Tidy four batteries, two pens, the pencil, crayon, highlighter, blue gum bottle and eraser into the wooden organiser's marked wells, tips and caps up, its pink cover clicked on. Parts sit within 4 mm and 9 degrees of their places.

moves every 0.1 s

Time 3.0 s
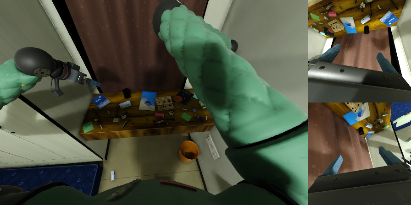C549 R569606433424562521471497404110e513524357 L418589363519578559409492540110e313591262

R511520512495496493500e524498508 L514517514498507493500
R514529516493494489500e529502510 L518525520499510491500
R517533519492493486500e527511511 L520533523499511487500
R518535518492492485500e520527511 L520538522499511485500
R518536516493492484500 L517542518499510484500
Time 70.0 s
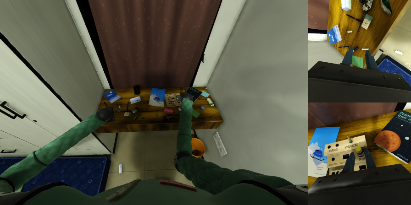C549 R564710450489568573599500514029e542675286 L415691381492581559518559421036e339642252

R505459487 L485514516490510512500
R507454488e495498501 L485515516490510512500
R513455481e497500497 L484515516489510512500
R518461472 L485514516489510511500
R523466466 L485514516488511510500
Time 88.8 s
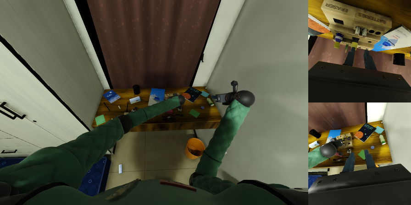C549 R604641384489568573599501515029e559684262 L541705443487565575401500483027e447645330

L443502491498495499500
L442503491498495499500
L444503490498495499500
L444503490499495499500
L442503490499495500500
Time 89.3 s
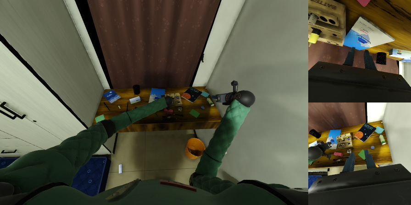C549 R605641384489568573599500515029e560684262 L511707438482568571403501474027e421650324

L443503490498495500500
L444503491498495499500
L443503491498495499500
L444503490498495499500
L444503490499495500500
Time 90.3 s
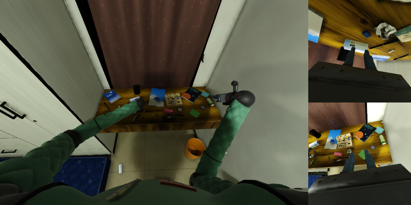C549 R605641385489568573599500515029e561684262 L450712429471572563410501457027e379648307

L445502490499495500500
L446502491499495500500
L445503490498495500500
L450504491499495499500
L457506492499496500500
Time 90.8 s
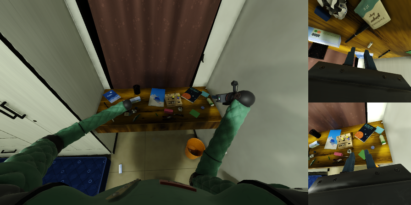C549 R605640385489568573599500515029e561684262 L424714424466574558414500450027e362644297

L471509494499497500500
L487510497
L496506498
hold
hold
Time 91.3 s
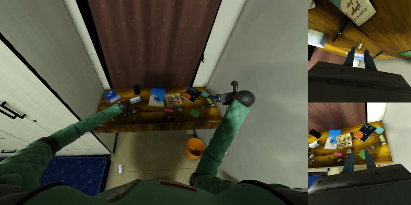C549 R605640385489568573599500515029e561684262 L413719423464575556415500447027e359643294

hold
hold
hold
L502498500
L503498500
hold
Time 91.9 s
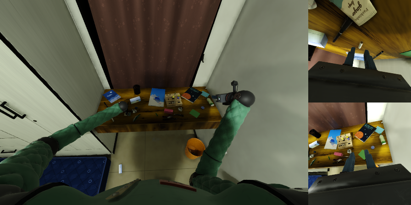C549 R605640385489568573599500515029e561684262 L413719423464574556415500447027e360643295

hold
hold
L499502502
L497507505
L496511507
L495513507
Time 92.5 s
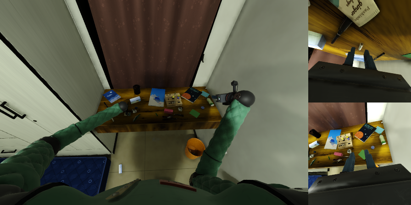C549 R605640385489568573599500515029e561684262 L412722425464574556415500447027e361644296

L496511505
L498507502
L500504500
L501503499
hold
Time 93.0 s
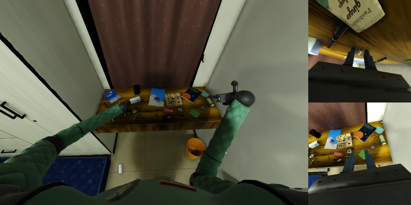C549 R605640385489568573599500515029e561684262 L410727427464574556415500447028e363645296

hold
L501499499500500500473
hold
hold
hold
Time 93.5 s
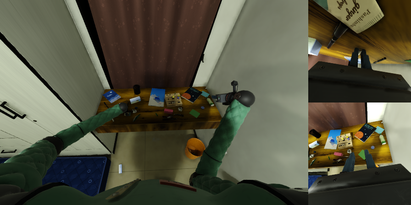C549 R605640385489568573599500515029e561684262 L411727427464574556415500447009e363645297

hold
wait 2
L501492500
L503484500500500499500
L511476500501498495500
L521473500502496491500
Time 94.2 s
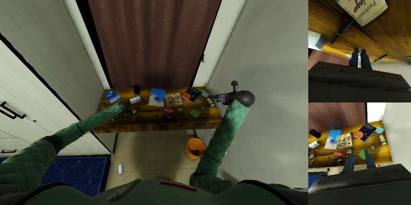C549 R605640385489568573599500515029e561684262 L412723427465575556416501446009e362644296

L532479502502495487500
L539488503503494485500
L542494503502493484500
L541495503502493483500
L541495503501493483500
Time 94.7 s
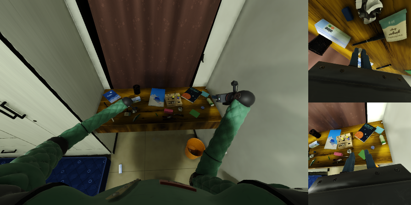C549 R605641385489568573599500515029e561684262 L432715429481580556427528437009e369649297

L542495502501493483500
L542494502500493483500
L541495502499493483500
L541494503499493483500
L541495503499493483500
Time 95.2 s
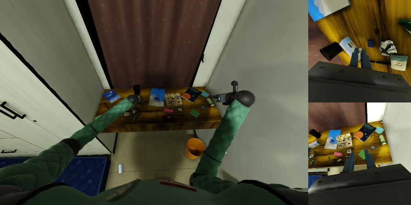C549 R605640385489568573599500515029e561684262 L454713431500584554449547428009e381656298

L541495502498492483500
L540495502497492483500
L540494501496493484500
L540494502496493484500
L541494502496492484500e536510505
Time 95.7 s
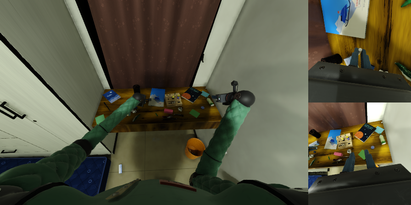C549 R605641385489568573599500515029e561684262 L477711432520584551477554419009e396662299

L540494502495493484500e536509504
L541494502494493484500
L540494502493492484500
L541494501493492484500
L540494501493493485500
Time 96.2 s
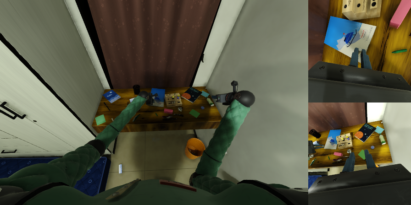C549 R605641385489568573599500515029e560684262 L496710434536582545502548412009e413666301

L539493501492494485500
L539493502492493485500
L539493502491493485500
L539494501491494486500
L539493501490494486500
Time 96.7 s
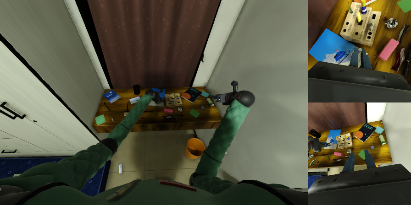C549 R605641385489568573599500514029e560684262 L520707435554575538527527407009e430667303

L539493501489494486500
L536493502490495487500e538493510
L533496501491495489500
L524501500493496492500
L514504499495498495500
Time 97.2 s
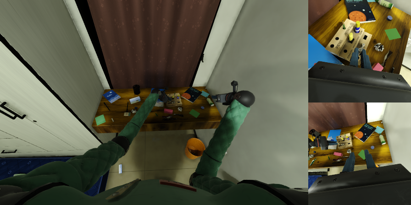C549 R605641384489568573599500514029e560684262 L538706436566569531538504408009e447665306

L504505499
L501503499500500499500
L499503499
L499503499
hold
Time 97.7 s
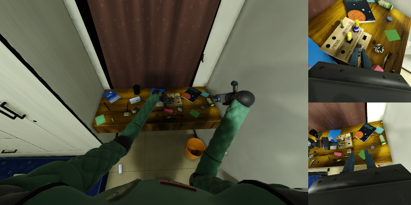C549 R604641384489568573599500515029e560684262 L541709436568567529539500408009e449665306

hold
hold
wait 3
L497498499
hold
hold
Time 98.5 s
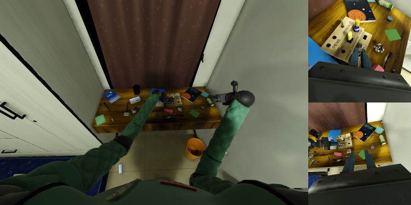C549 R604641384489568573599500515029e560684262 L540709436568567529539500408009e448665306

hold
L499500497500500499500
L498503496
L498504497
L498504498
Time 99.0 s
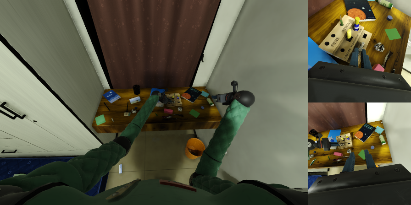C549 R604641384489568573599500515029e560684262 L540711436568567529539500408009e448665305

L499504499
L499504499
hold
hold
hold
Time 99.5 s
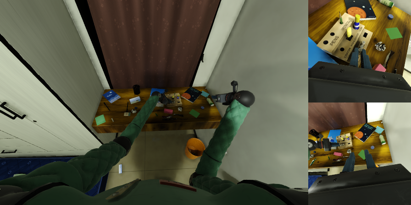C549 R604641385489568573599500515029e560684262 L540713436569567529539500408009e448665305

L499503498
L499507498
L499508499
L499506499500500500510
L499503499500500500508
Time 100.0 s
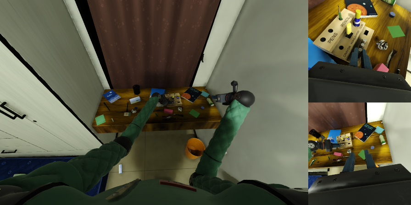C549 R604641384489568573599500515029e560684262 L540717435569567529539500408019e449665305

hold
hold
L498497499
L495493498
L492488496
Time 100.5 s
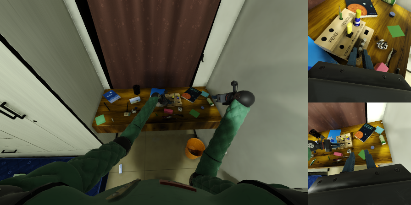C549 R604641384489568573599500515029e560684262 L538716435568567529539500408017e448665305

L488480494
L486475489500501500500
L490483474500505502500
L497497458499509503500
L500506451499511504500
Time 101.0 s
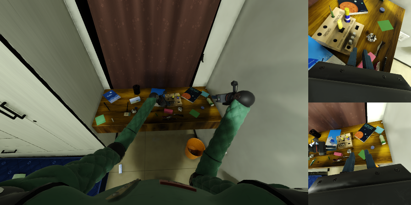C549 R605641384489568573599500515029e560684262 L534709422568569523531501405017e440670298

L500508450499512504500
L500510449499513503500
L500510450499513503500
L499511456499511503500e491507485
L500512464499509502500
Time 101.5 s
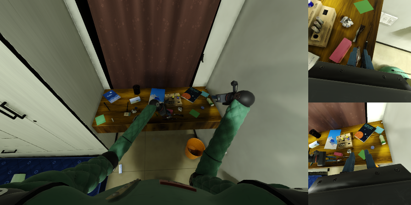C549 R605641385489568573599500515029e560684262 L535715399567574509512501401017e431676287

L500512477499506501500
L499510489
L499506496
hold
hold
hold
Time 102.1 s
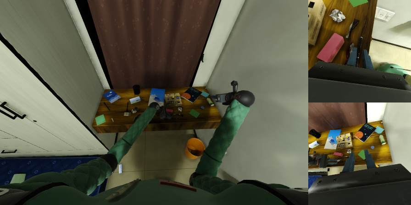C549 R605641385489568573599500515029e560684262 L535719393567574505507500400017e430677284

L503502499
L507507499500501500500
L509512499
L509515499
L507513499
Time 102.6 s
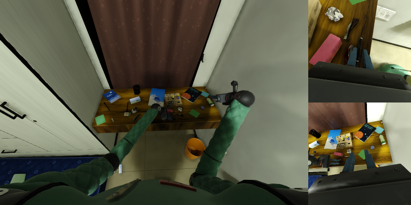C549 R605641385489568573599500515029e560684262 L538724393567574504506500400017e433677285

L503509499
L500505499
L499503499
L499503499500500500483
hold
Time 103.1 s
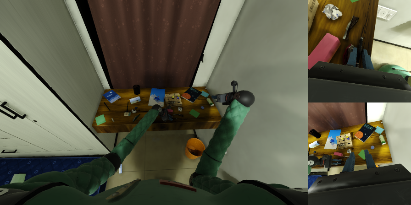C549 R605641385489568573599500515029e560684263 L540727393567574504506500400017e435677285

hold
hold
hold
hold
L499496499
L499487499
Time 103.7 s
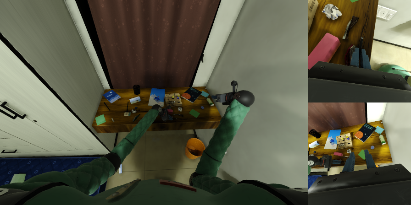C549 R605641385489568573599500515029e560684263 L540727393567574504506500400007e434677285

L500473499
L499463499
L499458499501500500500
L499459501502502500500e500496510
L500466508507505502500
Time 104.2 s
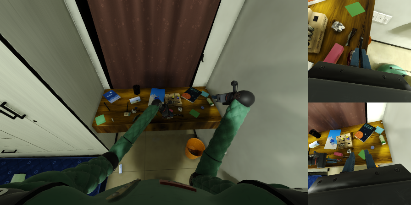C549 R605641385489568573599500515029e560684262 L540711393566575505506501400007e432676286

L500475514512507503500
L500483518515509504500
L499491518516509504500
L499494518516509504500
L499495517516509505500
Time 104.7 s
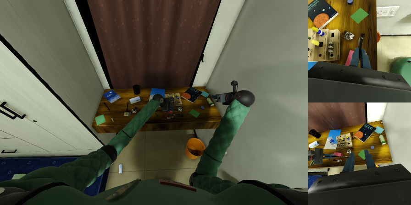C549 R605641385489568573599500515029e560684262 L540701402563577514491525404007e428671295

L500493518516509506500
L500494518516510506500
L499494518515510506500
L498495517514509507500
L499494518515509507500
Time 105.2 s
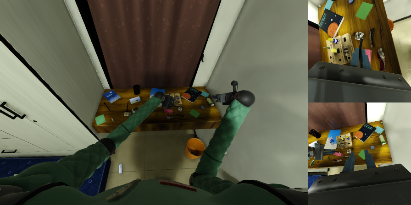C549 R605641385489568573599500515029e560684262 L540699413557578526467550420007e425666304

L500494517515509507500
L499493517514509508500
L499494517514509509500
L499494518514510509500
L499494518513510509500
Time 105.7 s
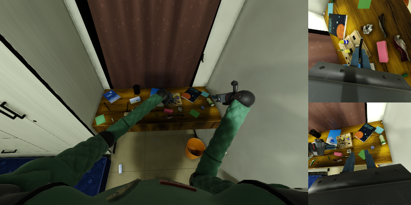C549 R605641385489568573599500515029e560684262 L540697422551578537448562441007e423659313

L498493518513509509500e504487517
L499493517513509510500
L499494517513509510500
L499494517513509510500
L499494517512509511500
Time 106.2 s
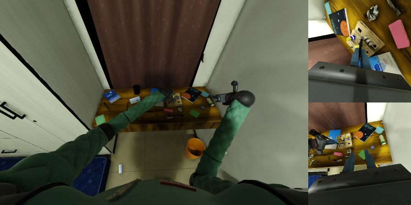C549 R605641384489568573599500515029e560684262 L540695432544577547428561467007e423653321

L499493517511509511500
L499493517511509511500
L499493518512509512500
L499494517511509512500
L499493517511509513500
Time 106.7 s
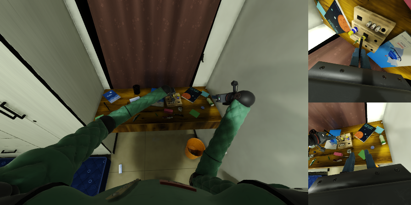C549 R605641384489568573599500515029e560684262 L540692443536574557411546496007e424644330

L498493517511508513500
L499493516510508513500
L499493516509509513500
L499493517509509513500
L499494517509508514500
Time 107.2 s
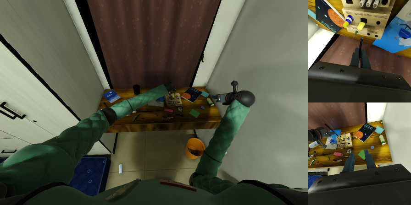C549 R605641384489568573599500515029e560684262 L540689453528570565404521518007e427635338

L499496516509507514500
L499504513507506512500
L498512509505504508500
L499517504503503504500
L499517500
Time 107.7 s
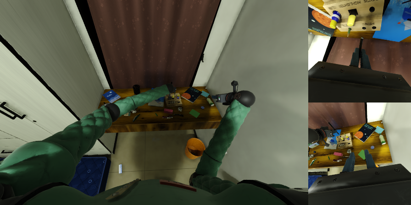C549 R604641384489568573599500515029e560684261 L540694460522567571404500529007e432631341

L499512499
L499506498
L498504498
L499503498
hold
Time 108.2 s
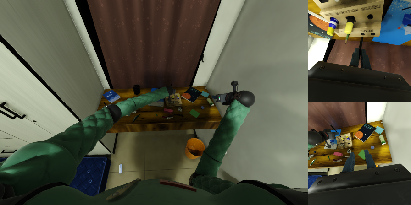C549 R604641384489568573599500515029e560684261 L539699460522567571404500529007e434633340

hold
L499498499
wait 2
L499501499500500501500
L499504499499500501500
L499505499
